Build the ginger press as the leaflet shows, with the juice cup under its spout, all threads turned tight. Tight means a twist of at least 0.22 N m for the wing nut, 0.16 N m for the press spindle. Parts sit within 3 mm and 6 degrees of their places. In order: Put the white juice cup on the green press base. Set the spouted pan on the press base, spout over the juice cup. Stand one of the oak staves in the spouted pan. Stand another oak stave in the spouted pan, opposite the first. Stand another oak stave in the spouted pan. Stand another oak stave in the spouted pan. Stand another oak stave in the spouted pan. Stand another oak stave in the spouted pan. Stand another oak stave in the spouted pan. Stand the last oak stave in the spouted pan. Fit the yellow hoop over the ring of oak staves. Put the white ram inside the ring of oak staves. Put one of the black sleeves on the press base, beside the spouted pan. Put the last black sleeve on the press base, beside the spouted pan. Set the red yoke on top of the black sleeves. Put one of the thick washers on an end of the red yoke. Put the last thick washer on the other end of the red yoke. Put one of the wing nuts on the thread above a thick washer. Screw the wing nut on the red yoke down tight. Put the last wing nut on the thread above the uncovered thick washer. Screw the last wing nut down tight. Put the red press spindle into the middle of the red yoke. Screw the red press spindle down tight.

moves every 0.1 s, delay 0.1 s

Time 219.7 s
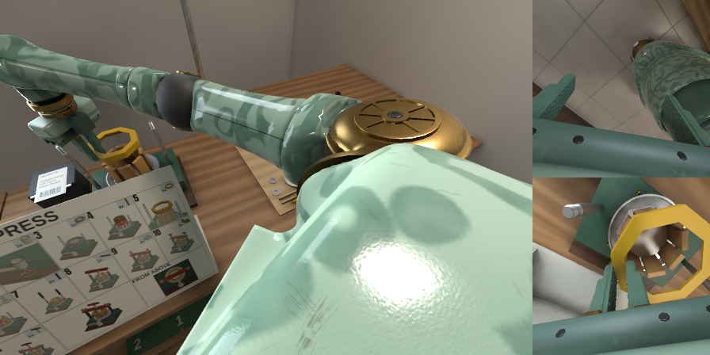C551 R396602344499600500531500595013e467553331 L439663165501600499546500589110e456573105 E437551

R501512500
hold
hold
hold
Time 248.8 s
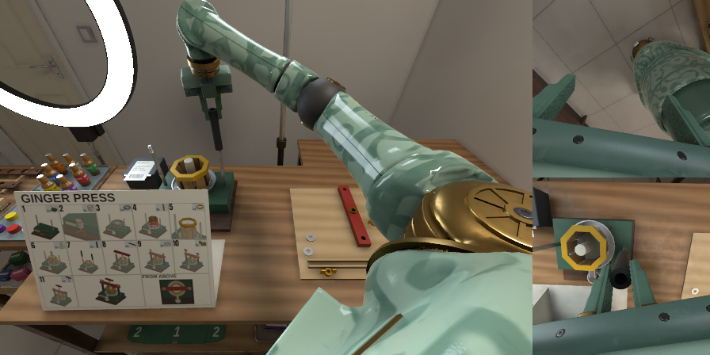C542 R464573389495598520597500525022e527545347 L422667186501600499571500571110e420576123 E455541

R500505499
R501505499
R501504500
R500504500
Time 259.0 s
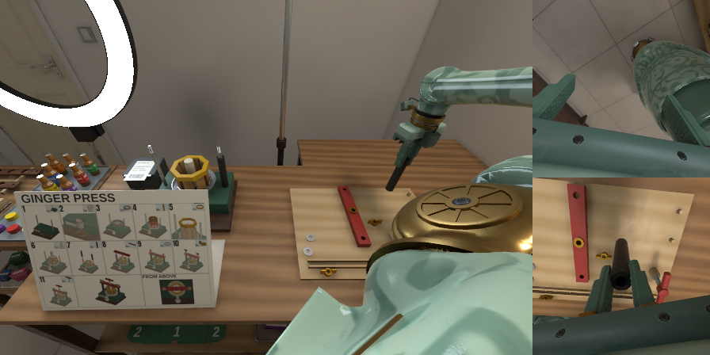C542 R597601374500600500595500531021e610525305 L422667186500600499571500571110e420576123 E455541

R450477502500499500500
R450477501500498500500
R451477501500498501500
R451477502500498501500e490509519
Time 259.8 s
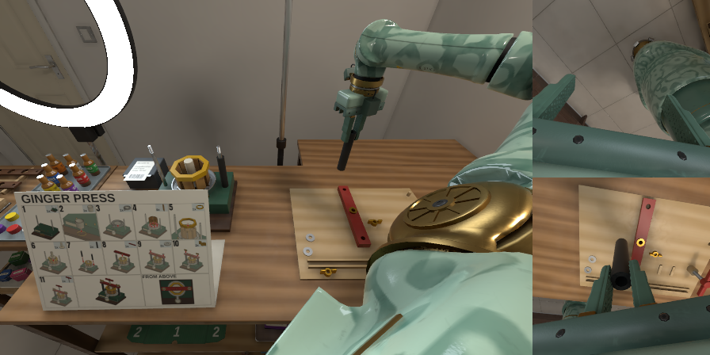C542 R554581375500600500593500536021e601527320 L422667186500600499571500571110e421576123 E455541

R479490501e489520516
R479490499499500500500e485536520
R480491499e479553524
R481492502500499501500e477545520
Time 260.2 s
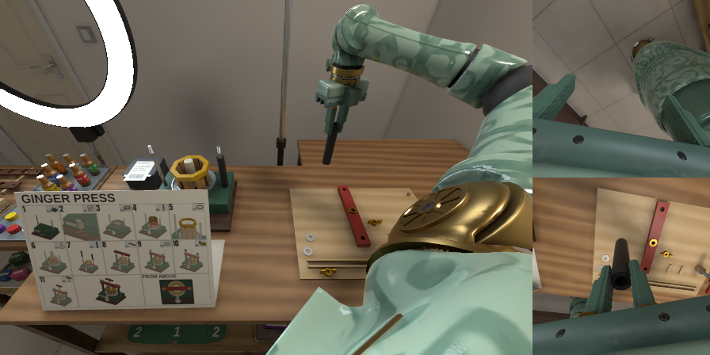C542 R543576376500600499593500537021e595537328 L422667186500600499571500571110e420576123 E455541

R479491503e475522518
R478490501
R478489500501499500500
R477489500500498500500
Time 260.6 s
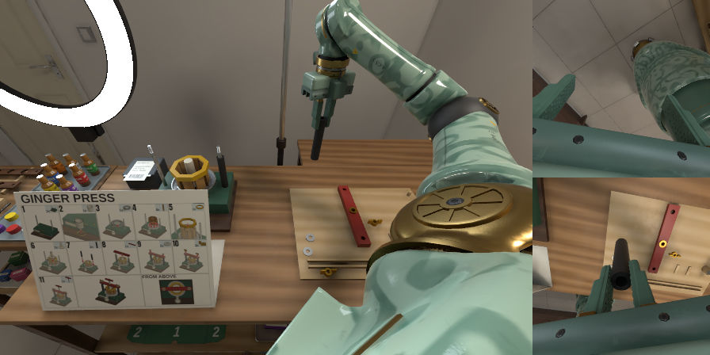C542 R534572376499600499592501538021e585549336 L422667186501600499571500571110e420576123 E455541

R473489501500498500500
R476490501
R487495500500499500500e492493504
R496499500e498496501
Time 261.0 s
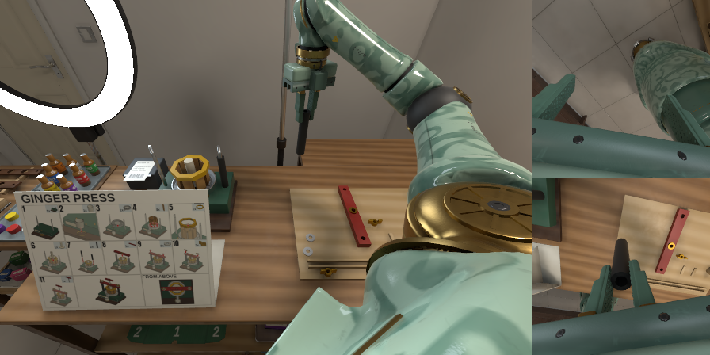C542 R524568377500600500592500540021e577547340 L422667186501600499571500571110e421576123 E455541

R500500500500499501500e500500500
Re502500499
hold
hold
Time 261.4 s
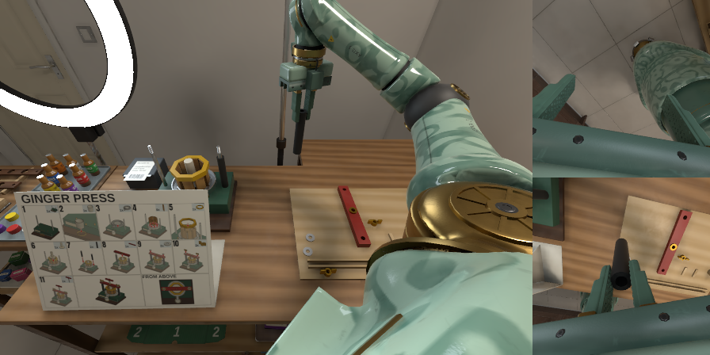C542 R523568377499600499591501542021e576546341 L422667186501600499571500571110e421576123 E455541

hold
hold
B501501499
B505506497
B510512494
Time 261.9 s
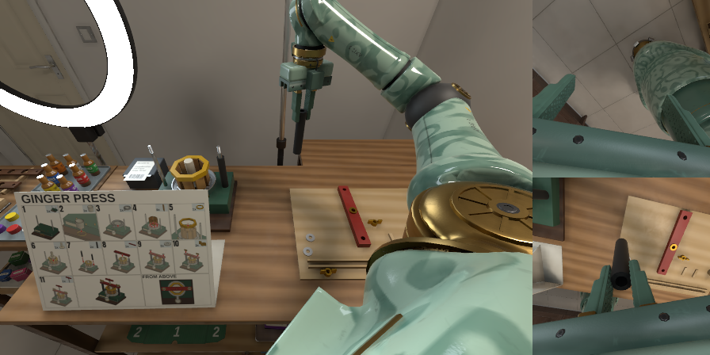C542 R523568377499600500591501542021e576546341 L422667186500600499571500571110e420576123 E455541

R497499499 B516518491
B520524489
B524528486
B528532484
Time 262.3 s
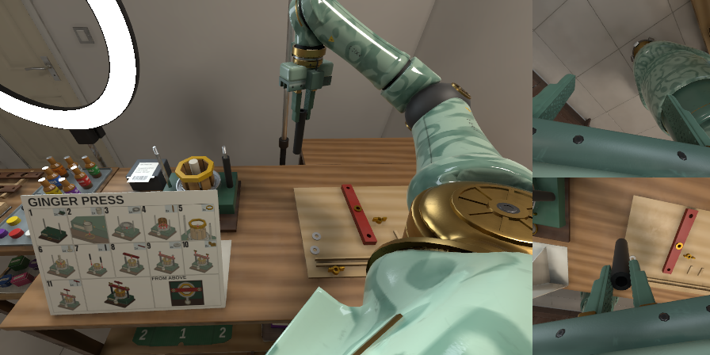C542 R522568377499600500591501542021e576546341 L422667186500600499571500571110e420576123 E455541

B531535483
B532536482
B533537482
B532537482
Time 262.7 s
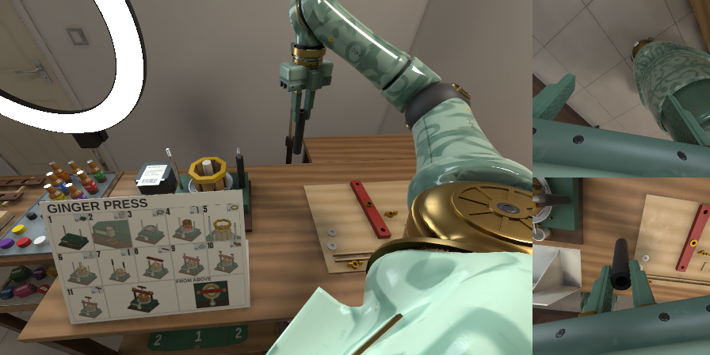C542 R523568377499600500591501542021e577546341 L422667186501600499571500571110e421576123 E455541

B531536482
B529533483
B526530485
B522526487
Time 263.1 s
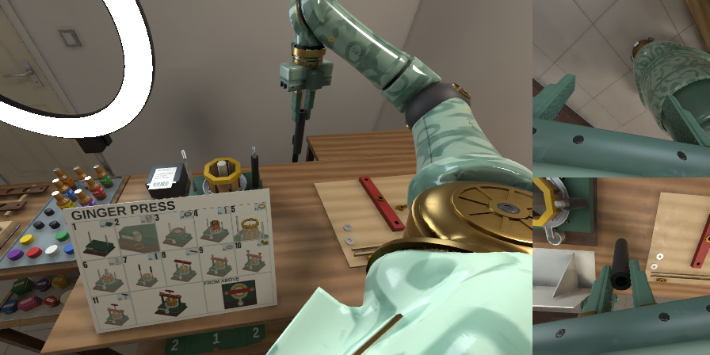C542 R523568377499600500591501542021e577546341 L422667186501600499571500571110e421576123 E455541

B518521490
B513515493
B508508496
hold
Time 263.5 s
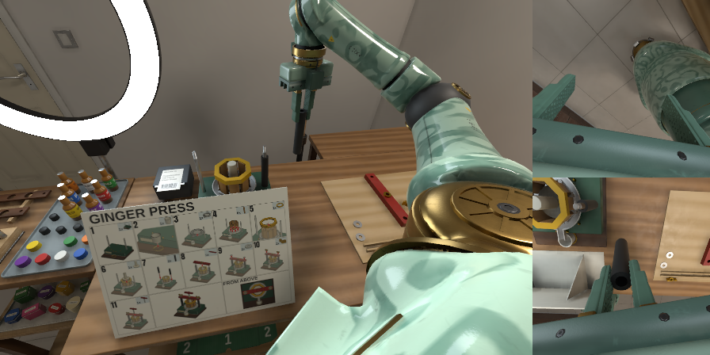C542 R523568377500600500591501542021e577546341 L422667186501600499571500571110e421576123 E455541

hold
hold
hold
hold
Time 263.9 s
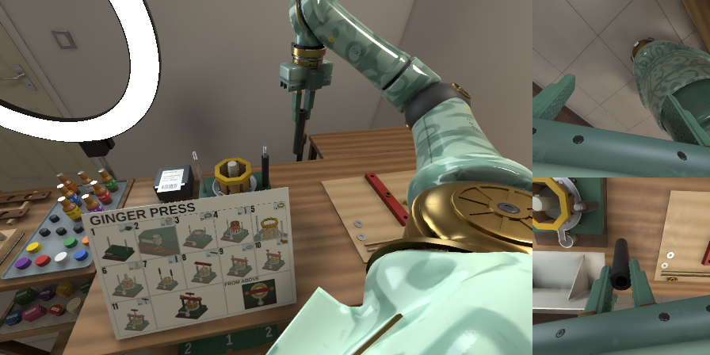C542 R522568377499600500591501542021e576546341 L422667186500600499571500571110e420576123 E455541

hold
hold
R497499500
R490498500
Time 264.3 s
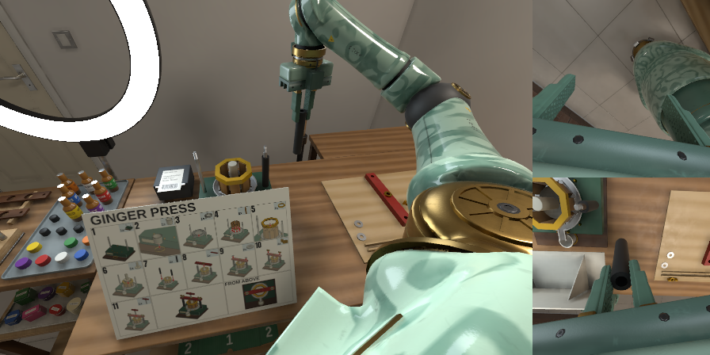C542 R522568377499600500591501542021e576546341 L422667186501600499571500571110e420576123 E455541

R476497501e482493508
R461496501e471490511
R451495501e463487512
R447496501e458485511
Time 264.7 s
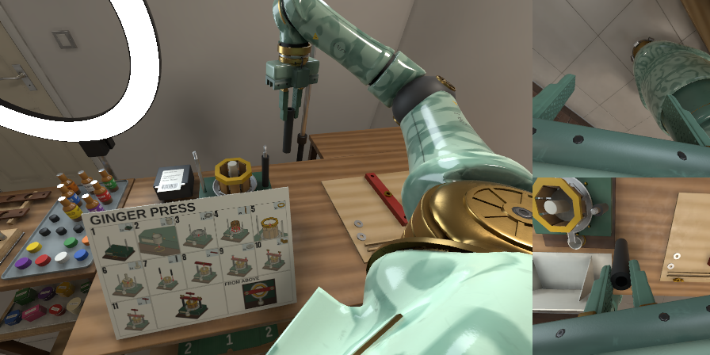C542 R512567377500600499591500541021e569543344 L422667186500600499571500571110e420576123 E455541

R447497502e457486508
R447498502501501501500e457483505
R446498502e453486502
R446498502e447491500
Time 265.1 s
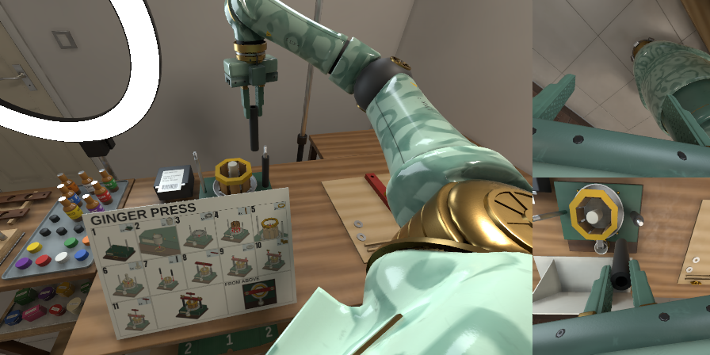C542 R489566378500600499591500541021e550536348 L422667186500600499571500571110e421577123 E455541

R446499502
R446499502
R446499502
R450500502501500500500
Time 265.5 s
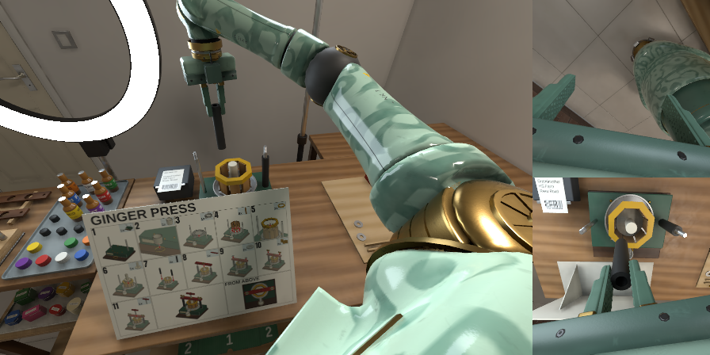C542 R466566380500600499591500541021e526533345 L422667186500600499571500571110e421577123 E455541

R463502501
R477504500
R490506500
R498507500
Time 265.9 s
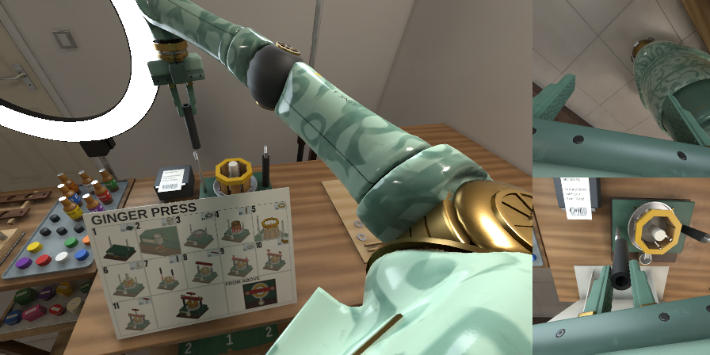C542 R449566380500600500591500541021e504530336 L422667186501600499571500571110e421577123 E455541

hold
hold
hold
hold
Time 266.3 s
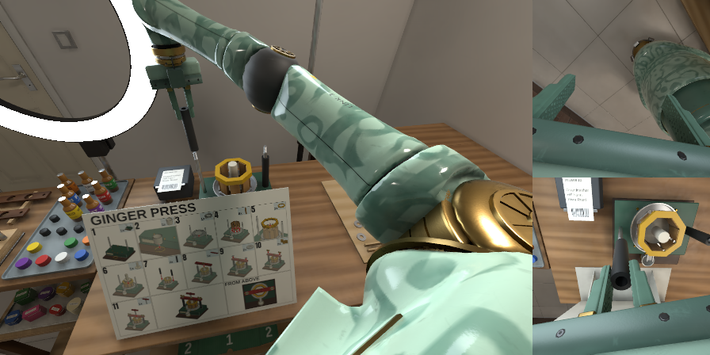C542 R448568380500600500591500541021e503531336 L422667186501600499571500571110e421577123 E455541

hold
R500501500
R500503500499500500500
R499504500
R499504500
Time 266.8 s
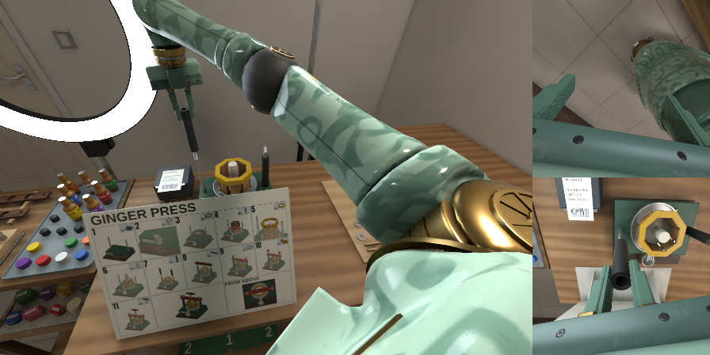C542 R448569380500600499591500541021e503532336 L422667186501600499571500571110e421577123 E455541

R499504500
R500505500
R500505500
R501505500
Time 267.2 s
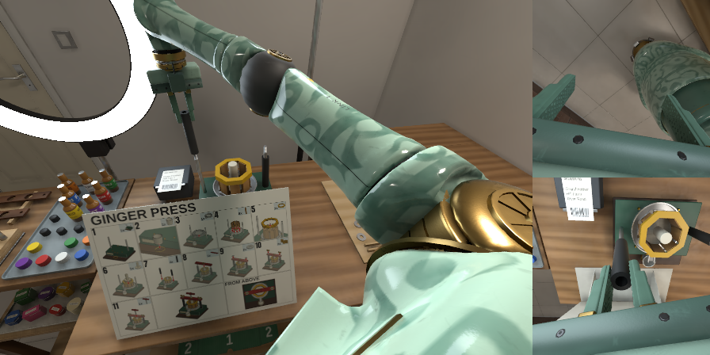C542 R448571381500600499591500541021e502533336 L422667186501600499571500571110e421577123 E455541

R501505500
R501505500499500500500
R500504500
R500504499
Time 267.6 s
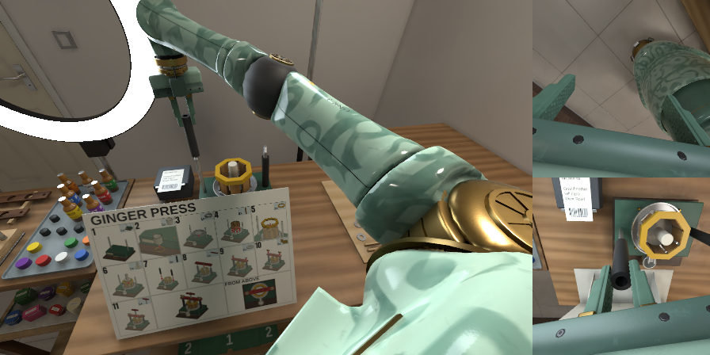C542 R448574381500600498591501541021e503534337 L422667186501600499571500571110e421577123 E455541

R500505499
R501505500
R501505500
R500505500
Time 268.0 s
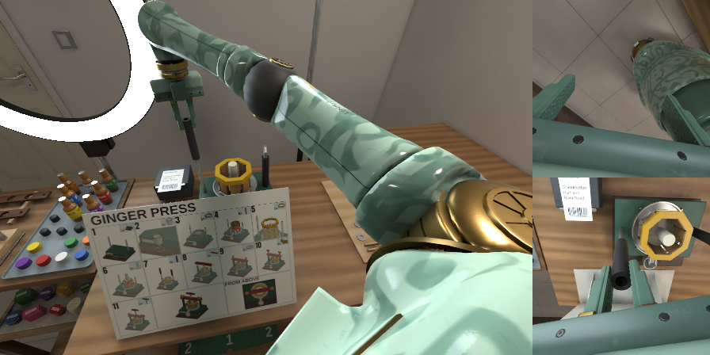C542 R448576381500600498591501541021e503536337 L422667186501600499571500571110e421577123 E455541

R500504500
R500504500
R500503500
hold
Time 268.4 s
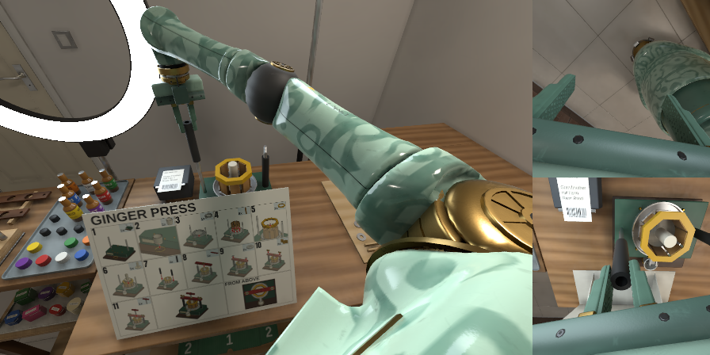C542 R448578381500600498591501541021e504537337 L422667186501600499571500571110e421577123 E455541

hold
hold
R501503499501500500500
R501510500
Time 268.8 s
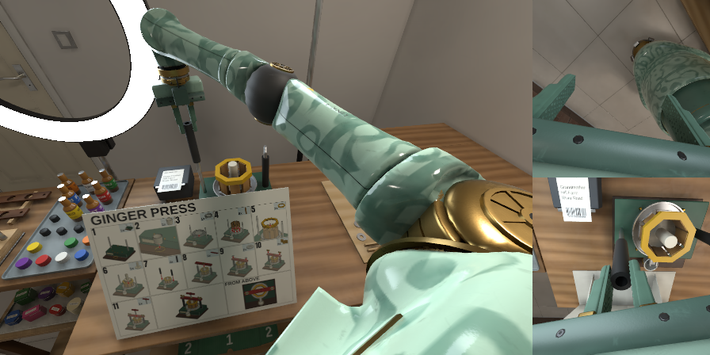C542 R448579381500600498591501541021e504537337 L422667186501600499571500571110e421577123 E455541

R501519500
R500527501
R500532500
R501533500
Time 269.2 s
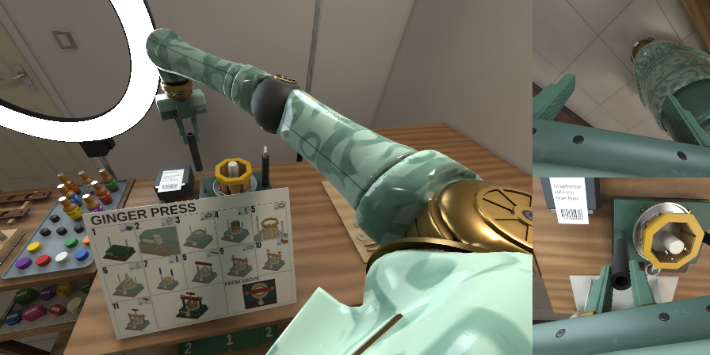C542 R448588381500600499591500541021e506542339 L422667186501600499571500571110e421577123 E455541

R501533501
R500532501
R501532501
R501531501
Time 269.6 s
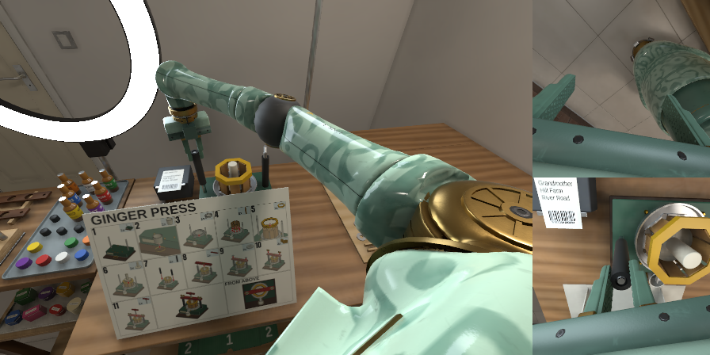C542 R448603381500600499591500541021e507550340 L422667186501600499571500571110e421577124 E455541

R501524501
R501514501
R500506501
hold
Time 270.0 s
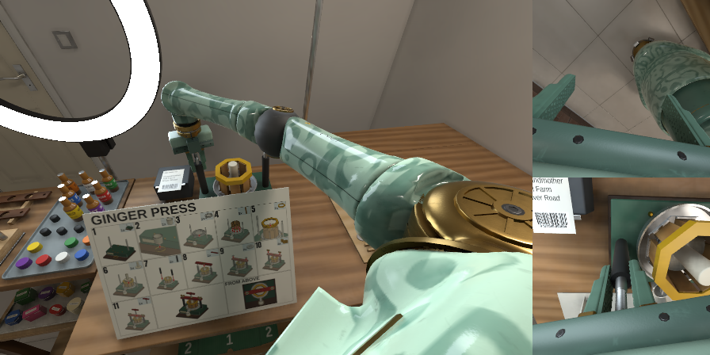C542 R448612381500600499591501541021e507555339 L422667186501600499571500571110e421577124 E455541

hold
R500500501
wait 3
R500500501500500500521
hold
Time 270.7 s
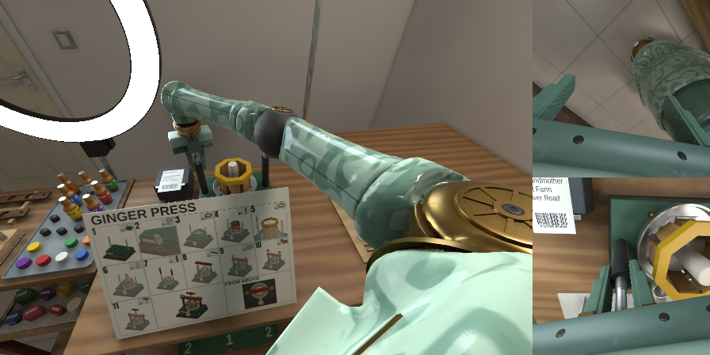C542 R448612381500600499591500541021e506555339 L422667186501600499571500571110e421577124 E455541

hold
hold
hold
R501492499
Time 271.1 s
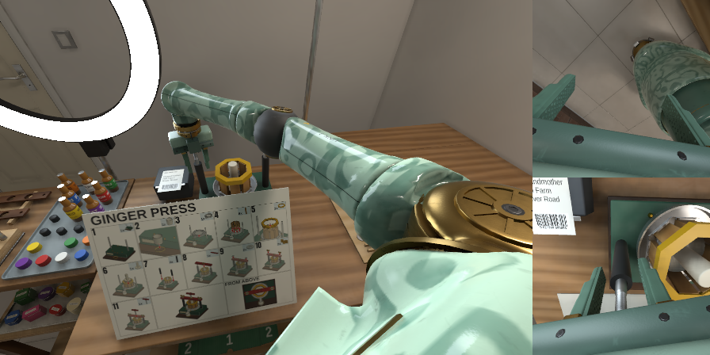C542 R448612381500600499591500541042e506555339 L422667186501600499571500571110e421577123 E455541

R501483498
R504477493
R508474486500501500500
R517481480500502500500
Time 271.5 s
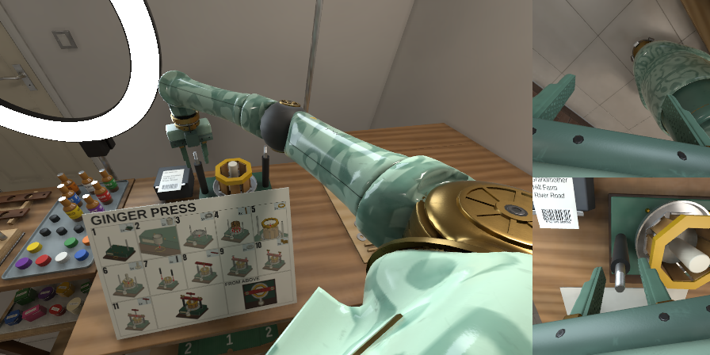C542 R449605379500600499591500540042e509553340 L422667186501600499571500571110e421577123 E455541

R526492476499503500500
R537505476499503499500
R545513479499503499500
R550516485499503500500
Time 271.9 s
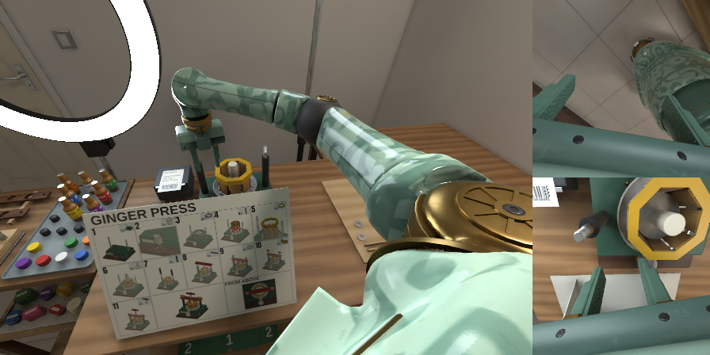C542 R462603369500600500593500537042e527553346 L422667186501600499571500571110e421577123 E455541

R553518490499503500514
R554519495499503500500
R554518499499503499500
R554517502499502499500
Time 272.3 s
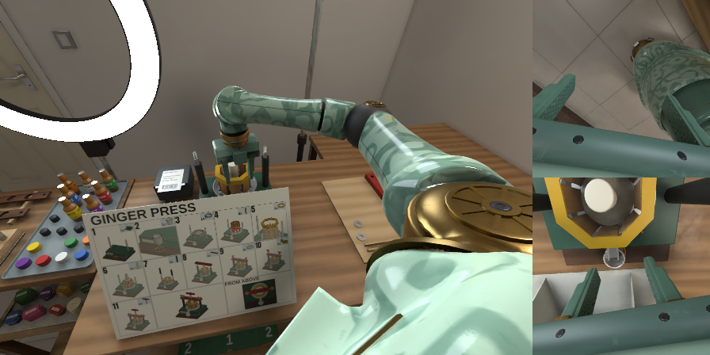C542 R484610365500600500595501532056e552556347 L422667186501600499571500571110e421577123 E455541

R554516504499502500500
R555515506500502500500
R554515507500502499500
R554514508500502499500
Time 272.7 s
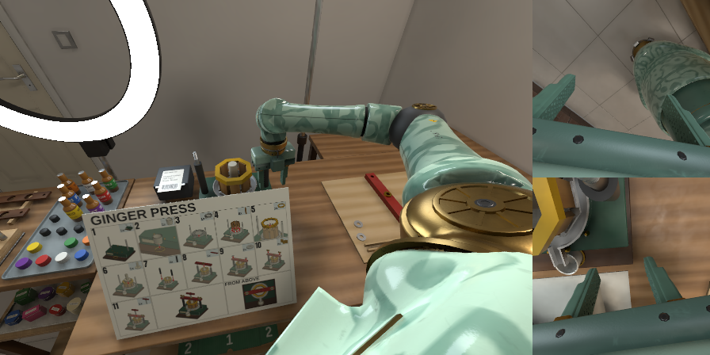C542 R508617368500600500596500529056e573555342 L422667186501600499571500571110e421577123 E455541

R553513509500502500500
R554512510500502500500
R554511511500503500500
R553511511
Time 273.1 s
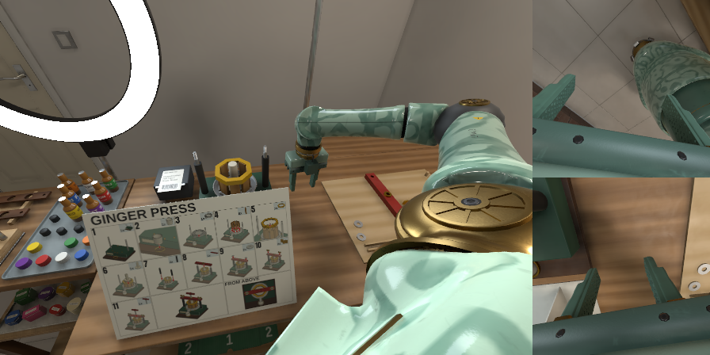C542 R531623372500600500596500526056e588550334 L422667186501600499571500571110e421577123 E455541

R553511511500502500500
R554510511500502499500
R554509511500502499500
R554509511500502500500
